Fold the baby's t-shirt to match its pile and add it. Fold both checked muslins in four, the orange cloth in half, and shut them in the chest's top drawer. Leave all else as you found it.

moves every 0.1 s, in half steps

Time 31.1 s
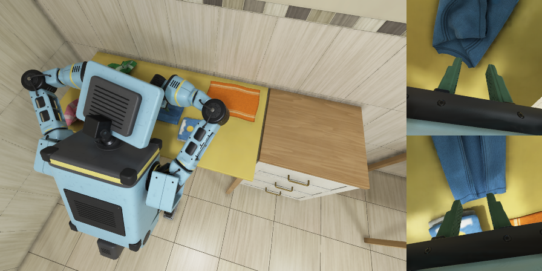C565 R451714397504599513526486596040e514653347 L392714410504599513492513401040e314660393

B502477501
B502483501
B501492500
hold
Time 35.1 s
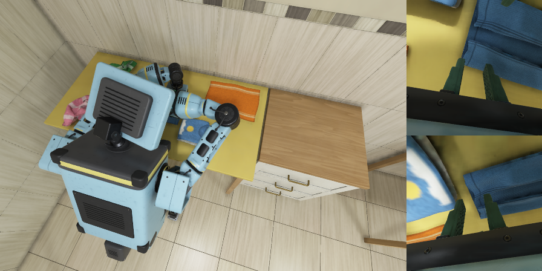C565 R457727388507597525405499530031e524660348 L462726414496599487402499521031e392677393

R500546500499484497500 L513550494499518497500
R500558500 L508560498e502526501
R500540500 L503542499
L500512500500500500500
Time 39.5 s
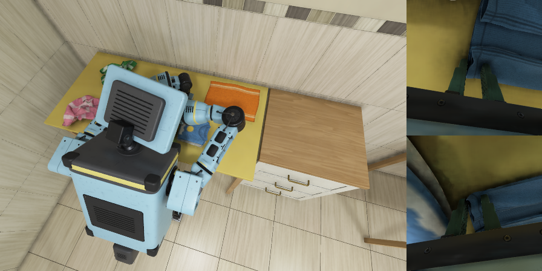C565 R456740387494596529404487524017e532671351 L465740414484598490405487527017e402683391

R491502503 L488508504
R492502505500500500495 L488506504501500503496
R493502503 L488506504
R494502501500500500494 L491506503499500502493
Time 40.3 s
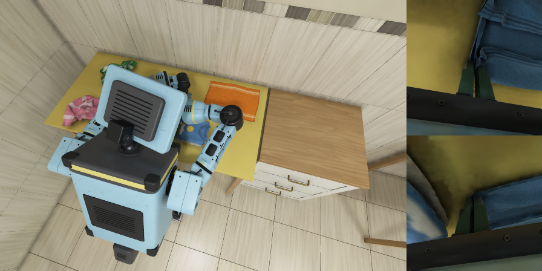C565 R454740387494596528404487524003e530671352 L462740415483598490405486527005e399683392

hold
R496480502 L496484502498500499500
R492460502499500497500 L491464503498500496500
R488452504499502494500 L487452506499498494495
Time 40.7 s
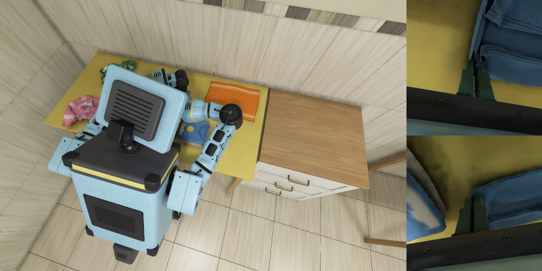C565 R453735388495596528404488524003e529669352 L461735415485598490404488527004e398682393

R485452505499502494500 L485452505499498494500e472470506
R482454505497500493500 L482454505499500494500
R478456507497500493500 L478454505499500494500
R473460509499500494500 L474458507499500494500
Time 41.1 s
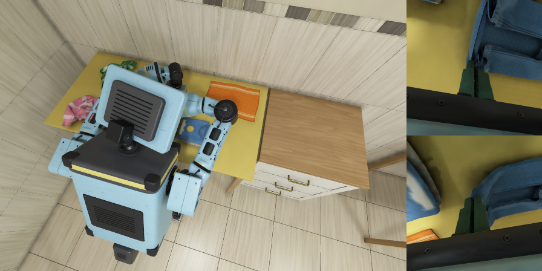C565 R449725389500596526403493525003e523662354 L457724416490599489404493526003e391676395

R470462509499500494500 L470462509499500494500
R468466508499502494500e456474509 L467464510497500493500
R466466512500502493500e452470507 L465466510497500493500
R464470512500500493500 L462470511497498493500
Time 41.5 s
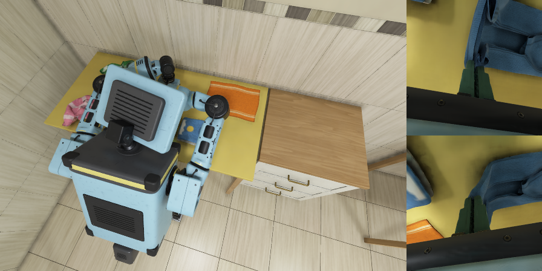C565 R442717391505596526403498526003e514657356 L449717418494599487404498527003e382673397

R462476511499500494500 L463476509499498494500
R477486506 L477486506499500497500
hold
R502500501500500500500 L502500501
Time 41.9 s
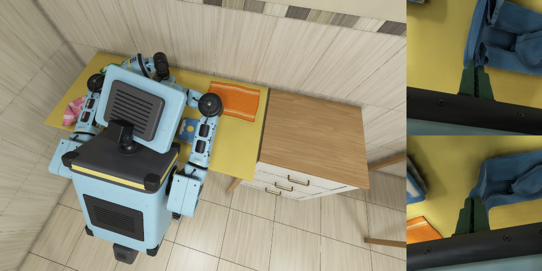C565 R437715392507597525403500526003e507655357 L445714419496599487404500526003e376672397

hold
hold
hold
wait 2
B500501500
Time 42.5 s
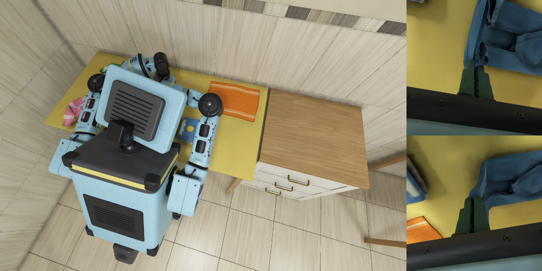C565 R437715393507597525403500526003e507655357 L445714419496599487404500526003e377672397

B500505500
B500511500
B500517500
B500522500
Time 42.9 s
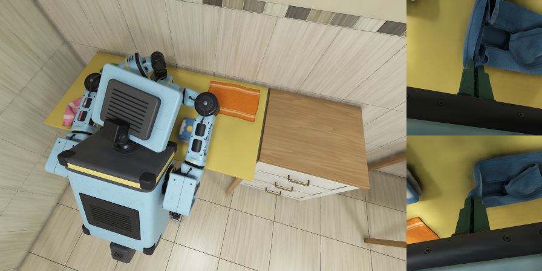C565 R432715394506597525403500526003e503655358 L440714421496599487404500526003e373672399

B500526500
B500530500
B500533500
B500534500
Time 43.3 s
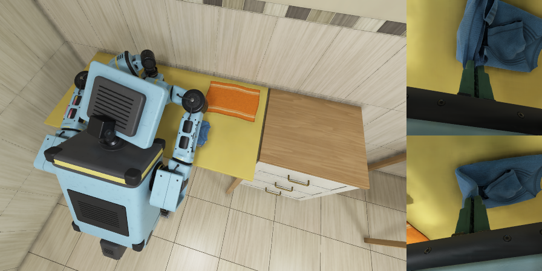C565 R419715398507597525403500526003e491655361 L427714424496599487404500526003e360672402

B500535500
B500535500
B500534500
B500532500
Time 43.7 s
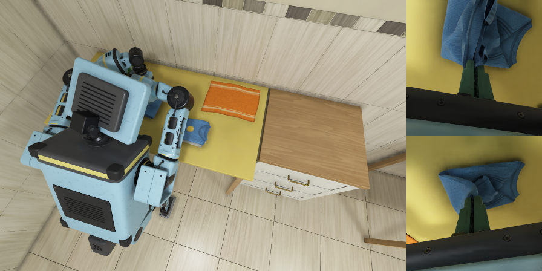C565 R404715402507597525403500526003e476655365 L412714428496599487404500526003e345672406

B500529500
B500525500
B500521500
B500516500
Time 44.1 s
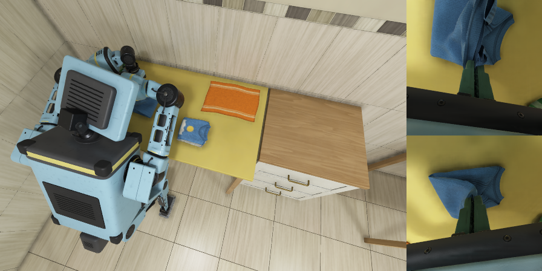C565 R394715404507597525403500526003e465655368 L401714431496599487404500526003e334672409

B500511500
hold
hold
hold
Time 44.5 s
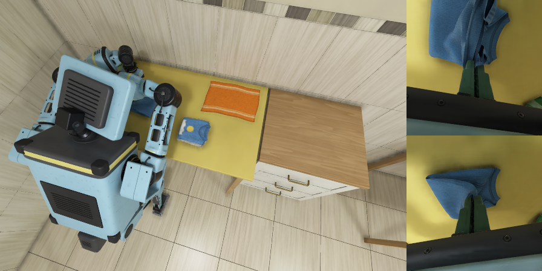C565 R392715405507597525403500526003e462655369 L400714431496599487404500526003e331672410

hold
hold
hold
hold
hold
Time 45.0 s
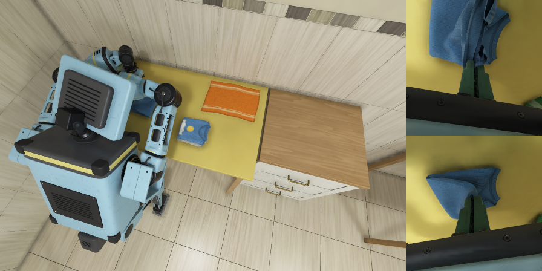C565 R392715405507597525403500526003e462655369 L400714431496599487404500526003e331672410

Re503516507
Re505538515
Re506544516
Re501548517
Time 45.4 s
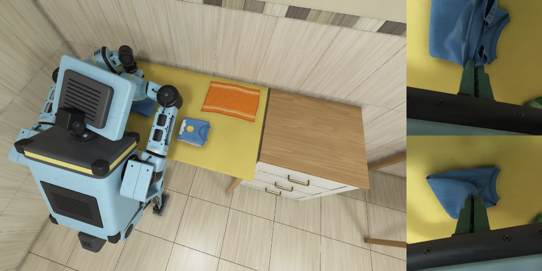C565 R392715405506597525403500526003e463661372 L400714432496599487404500526003e331672410

R498502499e502550516
R491512503499500494500e486536515 L491510503498500496500
R482522510498502489500 L482522510497500491500
R476530511496502488500 L475530513497498486500
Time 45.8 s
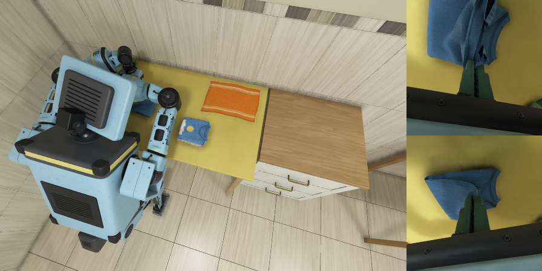C565 R391717406510597524404504527003e459669375 L398716432499599486404503526003e328674410

R479532510498502489500 L476532511497498486500
R483534511499502487500 L483532508496498488500
R485534509497502486500 L486534507496500488500
R484536506495502485500 L486536507495500485500
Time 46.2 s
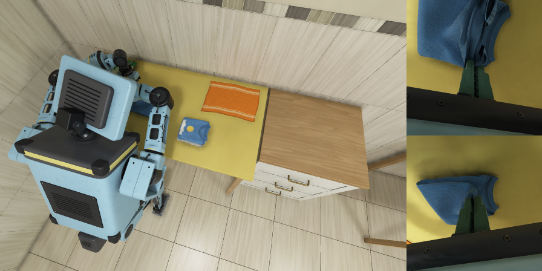C565 R386724408520596522405513528003e450671377 L394724434509598483404513525003e319680412

R487536506497502486500 L486536507495498485500
R490536505497502486500 L487538506495498485500e464526500
R491536506496502488500 L491536503497498486500
R493526503498500492500 L493524503498500489500
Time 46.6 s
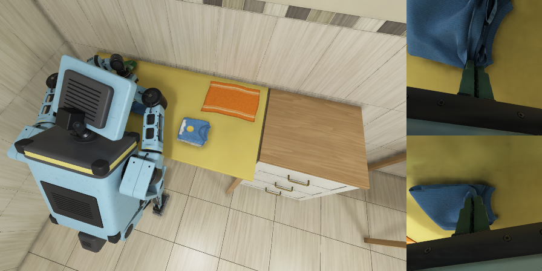C565 R384732409530594518407524529003e441675378 L391732436520596481406524524003e311686412

L499510502
L500500500500500500500
L501500498
L500500500
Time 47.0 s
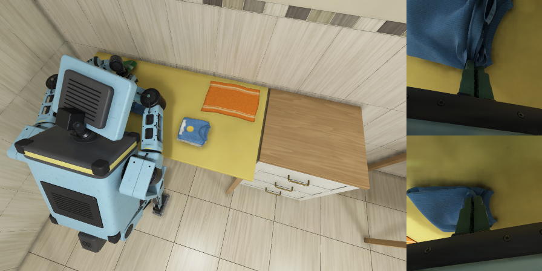C565 R384734409531593519408525529003e440675378 L391733436521596480406526524003e310687412

hold
R496504502498500499500 L496502502
R491506503498500499515 L492506502500500500515
R496504500 L496506502
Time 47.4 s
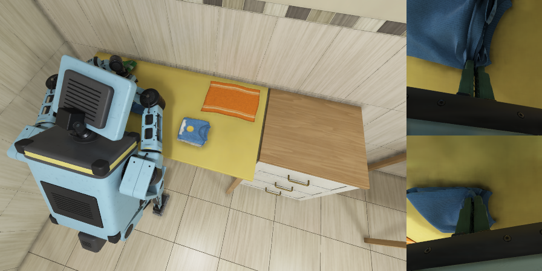C565 R383734410531593518408526529003e439676378 L390734436521596480406526524011e310688412

R507500497500500500519 L506500499500500500511
R506496499 L507494497
R494490501502500501524 L497492501500500500505
R489474502502500508500 L488476504502500508500
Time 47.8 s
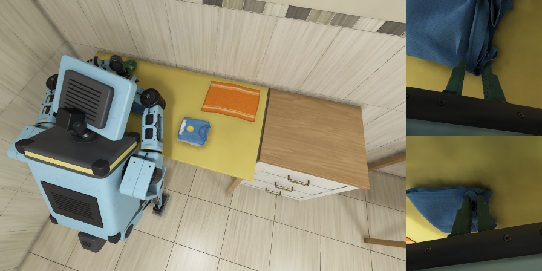C565 R383733409531593518408525529018e439675378 L390733436521596480406526524027e310687412

R491456503505498518515 L488454504504500519506
R511454498506496520500 L512452496507502522500
R534466491504496519505 L536466488506502520505e562458497
R555478485505498518500 L557478482504502519500
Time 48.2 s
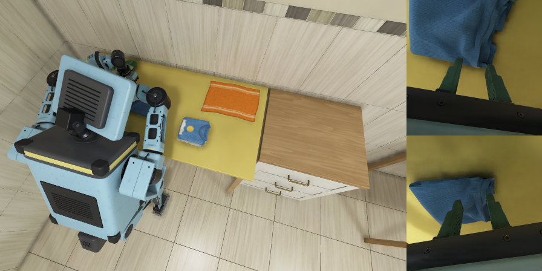C565 R385725409517596522404511527038e450672377 L392724435507598484404511525038e319679412

R570484481504498517503 L569484478505502518503
R570490481502498516500 L570492476505502515500
R566498483503498514500 L566498479504502512500
R561506483503498509500 L560506481503500509500
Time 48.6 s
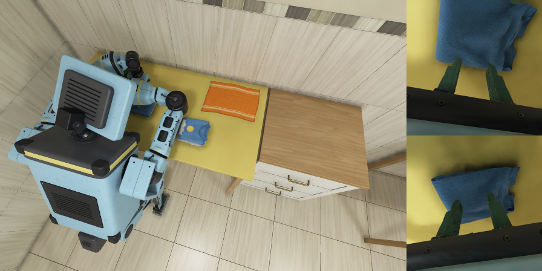C565 R400722405505597526403499526041e471673372 L407722431495599487404499527041e339676409

R560512481502500508503 L560512481503500509503
R559520483502500508500 L561520480502500508500
R559524486500500507500 L559524479502500508500e576506468
R541518488500500504500 L539518487
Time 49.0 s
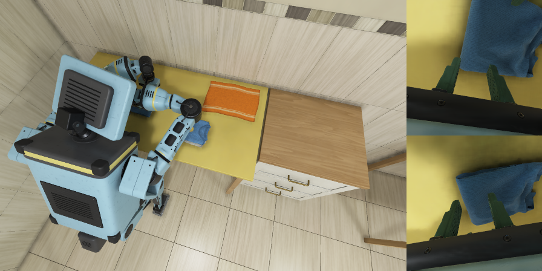C565 R413726401499596527404492526044e487678365 L420726426488599488404492526044e356678403

R515508495 L515506495502502501500
hold
hold
R497512501502498504497 L498514503502500504497
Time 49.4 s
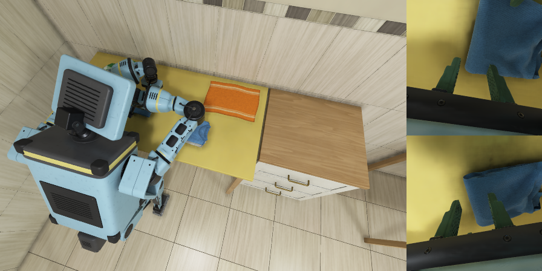C565 R415727401499596527404491525044e489679363 L422727426488599489404491527044e358678402

R494526501503498509495 L496528507502500508495
R493534500502498511500 L494534506502500511500
R494534501501498510500 L495532504503500509500
R497532501501500506500 L497532501501502506500
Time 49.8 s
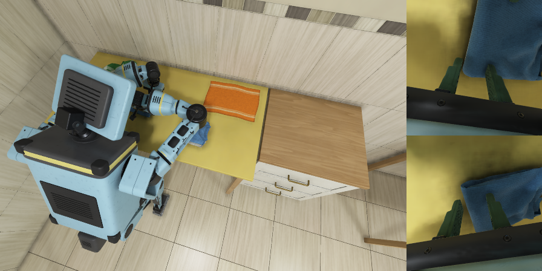C565 R413734401491595529404484524039e491684362 L421733427481598491405484527039e361681401

R498530499 L500532500501500503500
R500524500502500501500 L500524500
R500518500 L500516500
R500512500 L500512500
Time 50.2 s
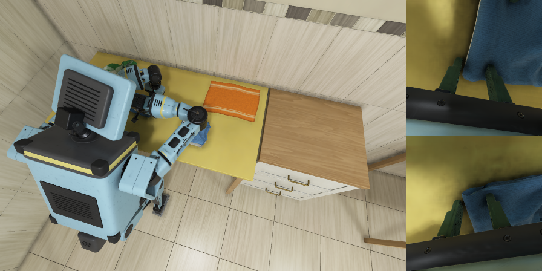C565 R413739401490595530404483524039e492688362 L421738427480598491405483527039e362684400

R500510500 L500512500
hold
hold
hold
R497508501497500501495 L497508501500502500494
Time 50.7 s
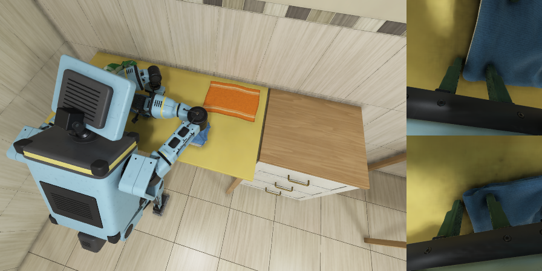C565 R413740401490595530404483524038e492688362 L421739427480598491405483527038e362685400

R496508502497500501490 L496508502500500500490
R494506501 L494506501499500502500
R494506501500500500494 L494506501499500502494
R494506501
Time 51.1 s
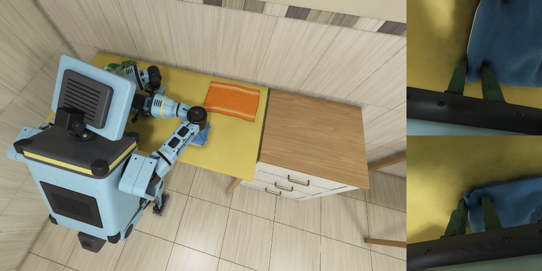C565 R412740401490595530404482524023e491688362 L420739427479597492405482527023e361685401

R496506502500500500495 L496508502498500499495
R494506501 L493508503
R496508502498500499494 L493508503498500499493
R496508502 L493508503500500500500
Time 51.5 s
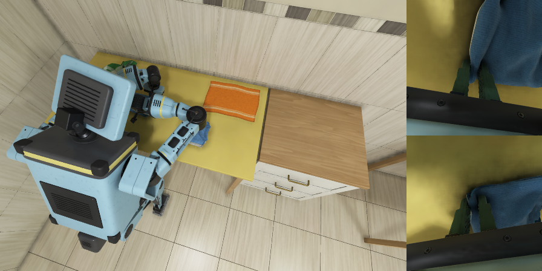C565 R411739401490595530405482524014e491688363 L419739427479597491405482527014e360684402

R497508501498500499493 L496510502500500500493
R497508501498500499493 L496510502500500500493
L499512502498500499495
L499510502500500500495
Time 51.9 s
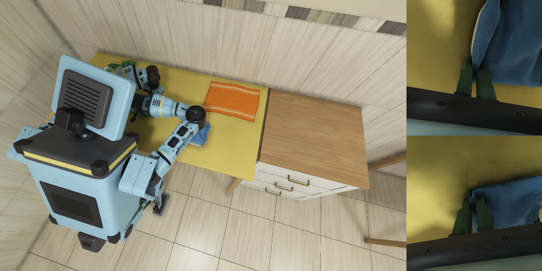C565 R411739402490595530405482524009e490688363 L418739427479597491405482527008e359684402

hold
hold
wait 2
L501512503
hold
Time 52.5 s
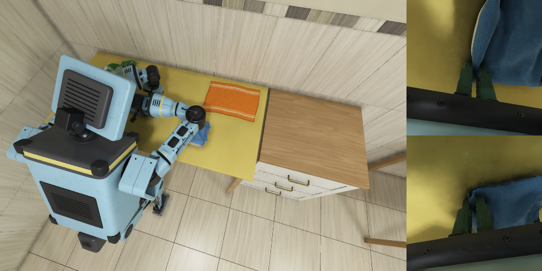C565 R411739402490595530405482524009e490688363 L418739427479597492405482527008e359684402

hold
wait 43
R497488501498500496500 L498490503499500494500e486484507
R496466502497500493500e481466511 L496468502498500492500
R494452501497500491500 L495454504498498492500
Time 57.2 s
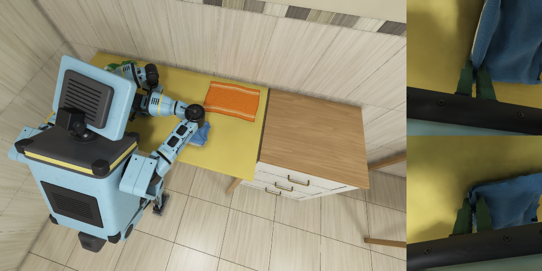C565 R410736402492595529404485524008e489685364 L418735428482598491405485527007e357681403

R496446500498500492500 L496446502497500493500
R498448499497502493500 L497446501497500493500
R497448501497502493500 L499448502498500492500
R497448501497500493500 L497448501498500492500
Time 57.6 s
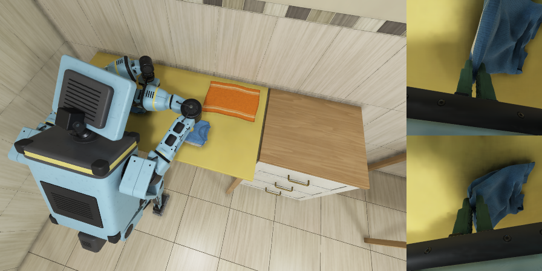C565 R410724402498596528404491525008e485677366 L418724428488599489404491527007e353676404

R497448501497500493500 L497448501497500493500
R497448501498502492500 L499448502497498493500
R500448500498502492500 L499450502497498493500
R500448500497500493500 L499450502498500492500
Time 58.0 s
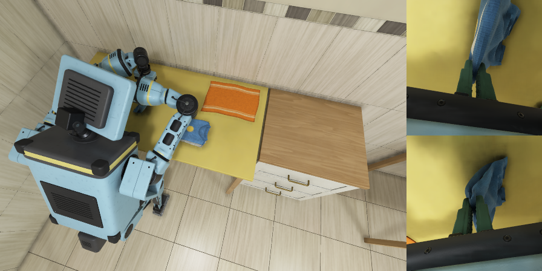C565 R409713402504596526404496526008e481669367 L417712428493599487404497526007e352671404

R500450500497500493500 L502448501500500493500e499470494
R500448500497502493500 L502448501499500494500e499470490
R501448498499502494500 L502448501497500493500
R501448498499500494500 L503450499497500493500
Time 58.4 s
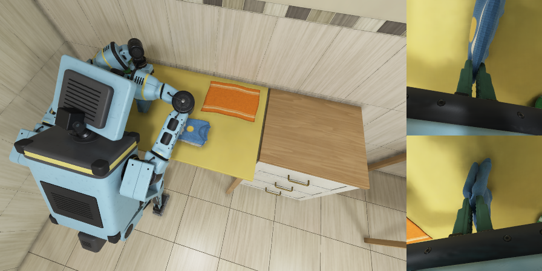C565 R409701402508597524404501527008e477663366 L417701428498599486404502526007e351666402

R503448499497500493500e484462492 L503450499499500494500
R503448499498502492500e483450486 L503448499499500494500
R503452499e485450483 L502450501499498494500
R501470498499500497500e492468487 L502470501
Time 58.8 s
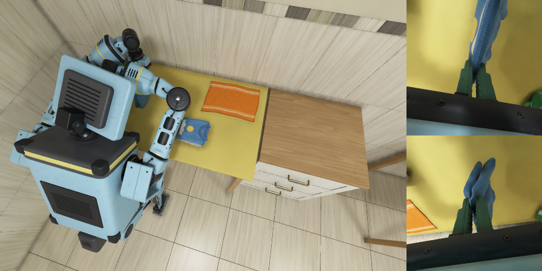C565 R410690402513596523404506527008e474653364 L417689428502599485404506526007e353660399

Re496488495 L503492499499500497500
hold
L499502502
hold
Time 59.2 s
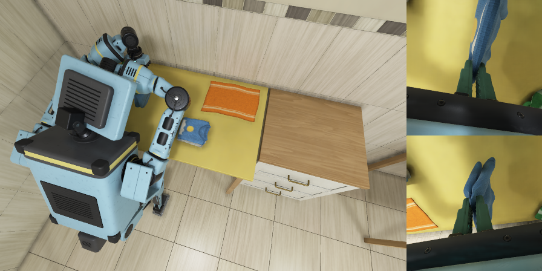C565 R410689402513596523404507527008e474651363 L418688428503599485404507526007e353660399

hold
hold
hold
hold
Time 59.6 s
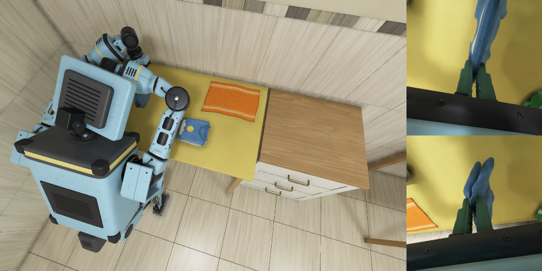C565 R410689402513596523404507527008e474651363 L418688428503599485404507526007e353660399

hold
hold
hold
hold
